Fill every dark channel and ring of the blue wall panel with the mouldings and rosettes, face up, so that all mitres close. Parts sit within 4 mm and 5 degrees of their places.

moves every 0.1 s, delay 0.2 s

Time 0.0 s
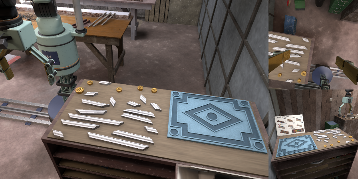C540 R397625414500600500402500518176e373480512

hold
R498500500
R495500500 B500501502
R492500499500501500500 B500503504
R489500499 B500504506
R485500499500502500500 B500506507
R480500499500502500500 B500507509
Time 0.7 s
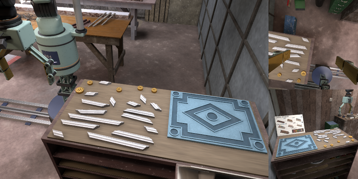C540 R397625414500600500402500518176e373480512

R477500498500502500500 B501508511
R473500498500502501500 B501509513
R470500497500503501500 B500510514
R467499498500504500500 B500511515
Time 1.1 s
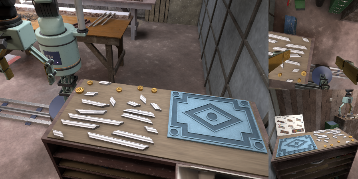C540 R397625413501600500402501518176e375479512

R464500498500504500500 B501512517
R461500498500503501500 B502514518
R460500499500503501500 B502515519
R457500498500504501500 B501515520
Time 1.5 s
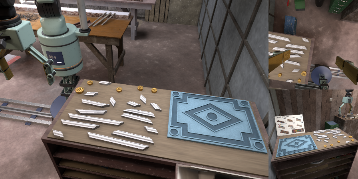C540 R396625413501600500402501518176e377478512

R454500499500505501500 B501515521
R453500499500505501500 B503516522
R453501499500505501500 B503517523
R451501499500504501500 B503518524
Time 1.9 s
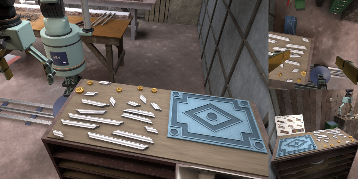C540 R396625414501600500402501518176e380477512

R451498501500504501500 B503517524
R450500499500505501500 B504517524
R450500500501505501500 B504517524
R450499500500505501500 B504518524
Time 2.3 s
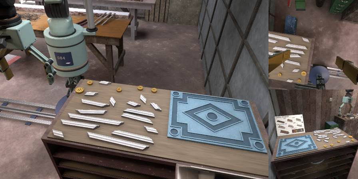C540 R397625414501600500402501518176e384476512

R451500501500505501500 B504517523
R452500502500505501500 B505517523
R453501502500504502500 B505516523
R455501502500504502500 B505516522
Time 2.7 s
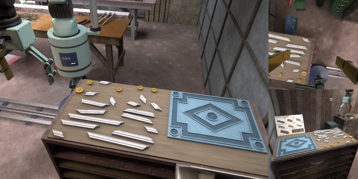C540 R397625414501600500402501518176e388475511

R456500502500504501500 B505515521
R458500501500504501500 B505514520
R461500501500504501500 B505513519
R464499502500504501500 B505512518
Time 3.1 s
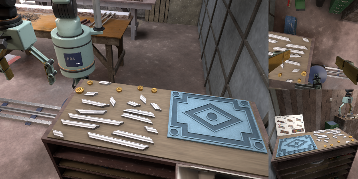C540 R397625414501600500402501518176e392474511

R465500502500504501500 B504512517
R469500502501503501500 B504511516
R473500502500502501500 B504509514
R475500500500502501500 B504508512
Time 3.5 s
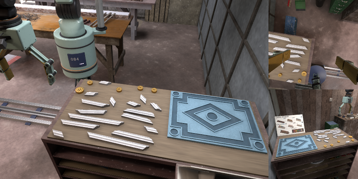C540 R397625414501600500402501518176e396473511

R478499502500502501500 B503507510
R483499501500502501500 B503506509
R487501501 B502504507
R490500500500501500500 B502503505
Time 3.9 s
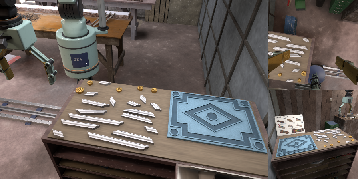C540 R398625414500600500402500517176e398473511

R493500500500501500500 B501502503
hold
hold
hold
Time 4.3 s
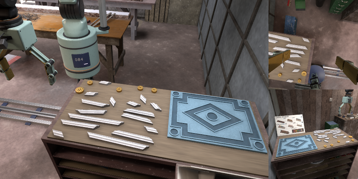C540 R398626413500600500402500518176e398473510

hold
hold
hold
hold
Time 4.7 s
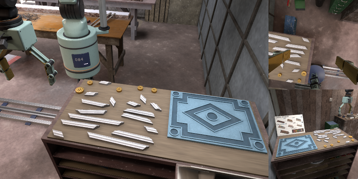C540 R397625413500600500402500518176e398473510

B502504500
B505510500
B509519500
B514528500
B518536500
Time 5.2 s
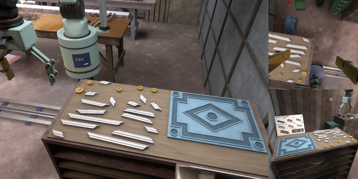C540 R400625413501600500402501518176e402473510

B521543500
B524549500
B527554500
B529558500
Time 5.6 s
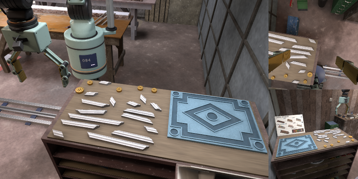C540 R417625410500600500402501518176e421473506

B531562500
B532564500
B532566500
B532566500
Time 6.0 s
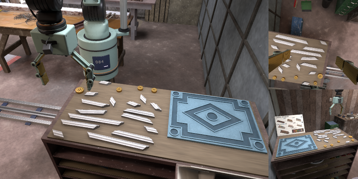C540 R444625404500600500402500518176e448473500

B533564500
B532562500
B529560500
B527555500
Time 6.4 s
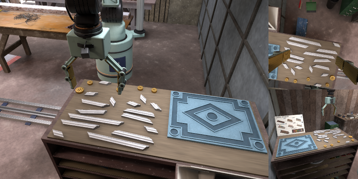C540 R470625399500600500402500518176e471473496

B525550500
B521543500
B518536500
B515529500
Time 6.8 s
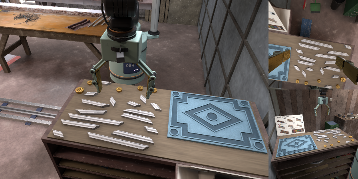C540 R498626393500600500402500518176e501473489

B510521500
B506513500
hold
hold
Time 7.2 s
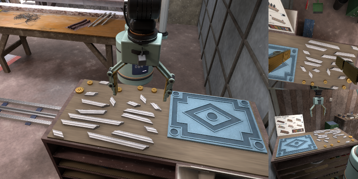C540 R510625391500600500402500518176e511473487

hold
hold
hold
hold
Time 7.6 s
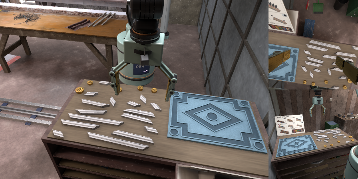C540 R510625390500600500402500518176e511473487

R500504500e500504500
R500510500e500510500
R500517500e500517500
R500521500e500521500
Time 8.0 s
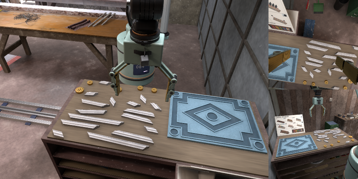C540 R510626390500600500402500518176e511473487

R500526500e500523499
R500527500e500524498
R500526500e500523498
R500521500e500521500
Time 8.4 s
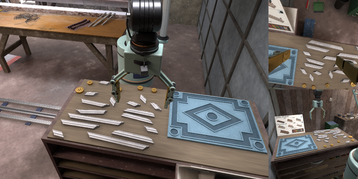C540 R510636390500600500402500518176e511482487

R500520500e500521501
R500521500e500522501
R500522500e500523500
R500522500e500522500
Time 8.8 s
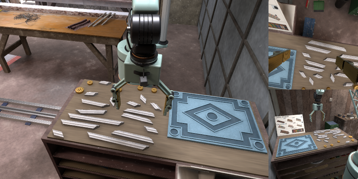C540 R510645390500600500402500518176e511491486

R500521500e500521500
R500522500e500521500
R500521500e500521500
R500521500e500521500
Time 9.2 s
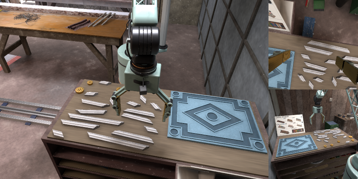C540 R510655390500600500402500518176e511500486

R500520500e500521501
R500522500e500522500
R500521500e500522501
R500516500e500520503
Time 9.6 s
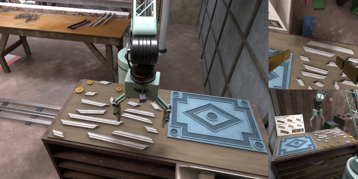C540 R510663390500600500402500518176e511509486

R500510500e500515503
hold
hold
hold
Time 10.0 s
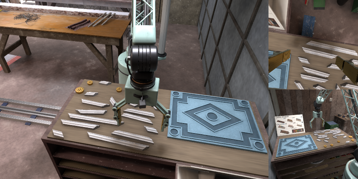C540 R510669390500600500402500518176e511517487

hold
hold
R503500508500497500460
R507501517500494500460
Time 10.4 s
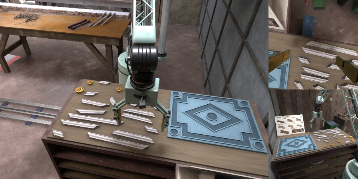C540 R510669390500600500402500518176e511517487

R512500527500491500460
R515501535500488500460
R519500543500485500460
R521499548501483500460
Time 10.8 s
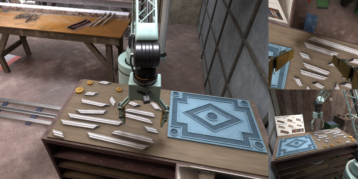C540 R514670398500600500400500508147e512514492

R521499549501482500460
R521500550501482500460
R521500551502483500460
R521501549502483500460
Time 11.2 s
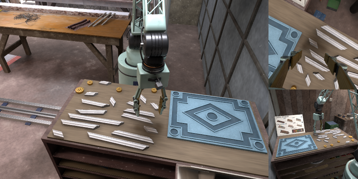C540 R522669418499600498401499483090e516507505

R520505545502484499465
R517510540502486499500
R512517527503490499500
R507519516503494499500
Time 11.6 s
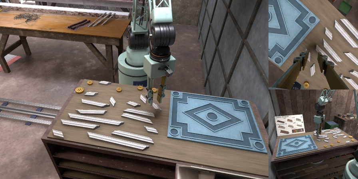C540 R532671439499600498409498459033e520501521

R503516505502498499500
R501508501
R500502500
hold
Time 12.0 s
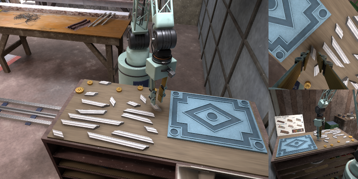C540 R534677443499600499411499454033e522502519

hold
hold
R500509500
R500517500
R500521499
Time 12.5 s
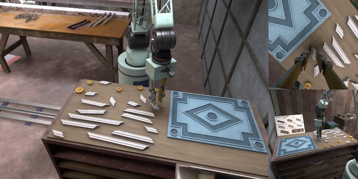C540 R534678443500600500411500454033e522502517

R500517500
R500512501
R500508500
R500503500
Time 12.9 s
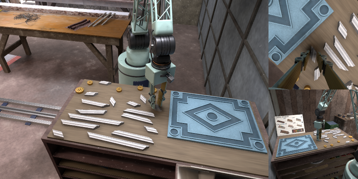C540 R534685443500600500411500454033e523505512

hold
hold
hold
R500500500500500500482
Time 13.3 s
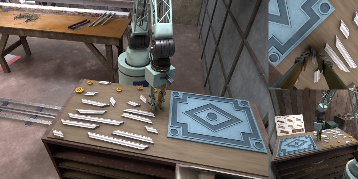C540 R534687443500600500411500454033e523505510

hold
hold
hold
hold
hold
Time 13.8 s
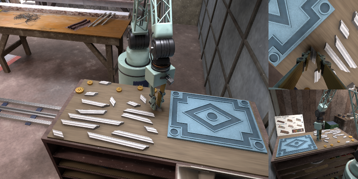C540 R534687443500600500411500454024e523505510

R500498500
R500494500
R501487500
R503478501500501500500
R512472506501506500500
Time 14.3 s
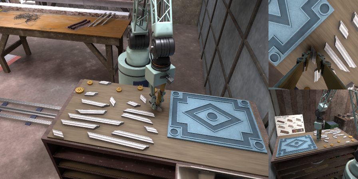C540 R534684443500600500411500454024e523504512

R527472512501513500500
R541478517501518500500
R549487520500521500500
R551495521501523499500
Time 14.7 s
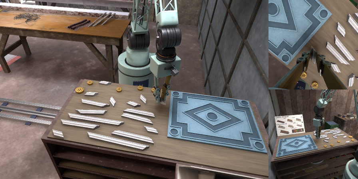C540 R541674446499600500406499466024e523501520

R553500522501524497500
R551502521501523497500
R547505520501521497500
R539510516501517497500
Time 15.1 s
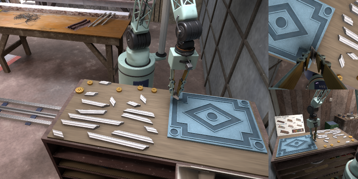C540 R562672454498600499400498498024e532500527

R526515511501511497500
R514516506501506497500
R506511503501503498500
R501505501
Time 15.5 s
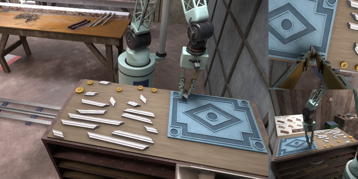C540 R576676460498600499402498518024e539501527

hold
hold
hold
R500501500
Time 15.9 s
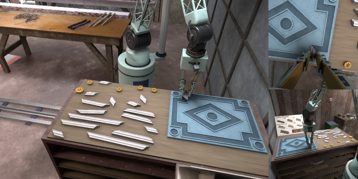C540 R577678460500600500402500520024e540502525

R500503500
R500505500
R500506500
R500506500
R500506500
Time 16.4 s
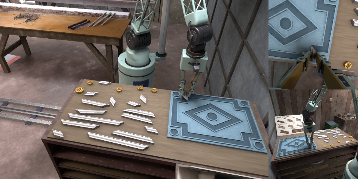C540 R577679460500600500402500520024e541502524

R500506500
R500506500
R500505500
R500505500
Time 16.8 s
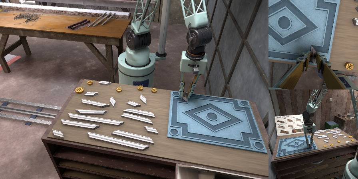C540 R577682461500600500402500520024e542503522

hold
R500502500
R500501500
hold
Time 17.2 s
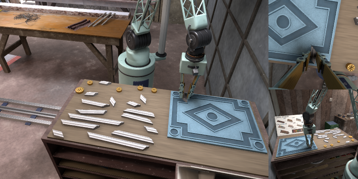C540 R577684461500600500402500520024e543504521

R500501500500500500510
hold
hold
hold
R500500500
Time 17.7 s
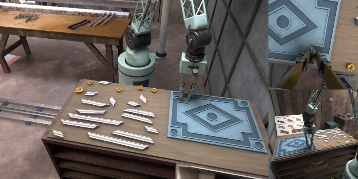C540 R577684461500600500402500520032e543504521

R500497500
R500492500
R497482500
R492475499500499500500
R477475498500495500500
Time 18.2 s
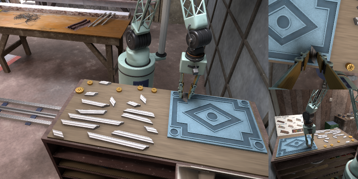C540 R577683461500600500402500520034e542503522

R461481497500492500500
R449490497500490500500
R445495496500490501500
R444500496500489502500
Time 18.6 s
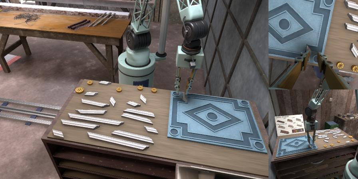C540 R568673460500600500401500514034e534499530

R444500496500489502500
R444500496500489502500
R444501496500489503500
R443501497500489503500
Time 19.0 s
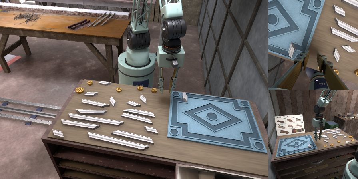C540 R543672458503600500400503497034e521497533

R444501496500489503500
R443500496499489503500
R444501496499489504500
R443500497500490504500
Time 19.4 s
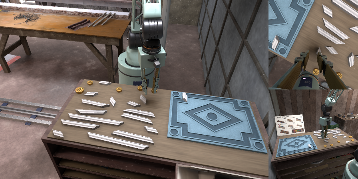C540 R520672457503600500402503481034e513497533

R444501495500490504500
R443501496500489503500
R444502497500489503500
R448506496500490504500
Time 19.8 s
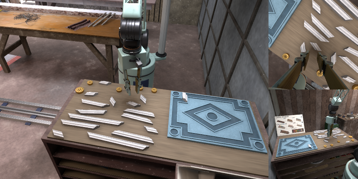C540 R500672456503600500405503468034e507497532

R454511496500491504500
R467518498500493504500
R481521499
R493517500500499503500
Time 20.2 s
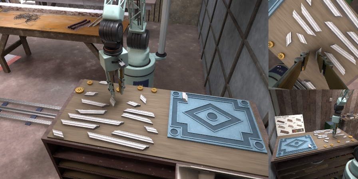C540 R479674455503600500411502455034e498499528

R498510500
hold
hold
hold
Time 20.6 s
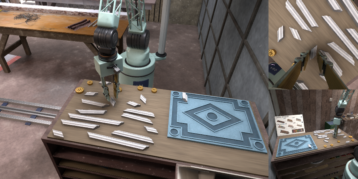C540 R473681454501600500412501452034e494502521

R500505500
R501511500
R501513500
R500512501
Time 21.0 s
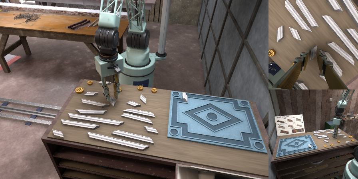C540 R473681455500600500412500452034e495502521

R500508500
R500506500
hold
hold
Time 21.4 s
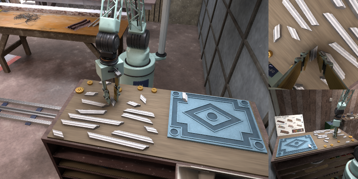C540 R473686454500600500412500452034e493503517

hold
R500500500500499500481
hold
R500500500500500500500
hold
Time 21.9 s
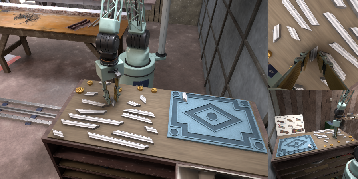C540 R474687455500600500413500451034e493504516

hold
hold
R500499500
R500496500
R500491500
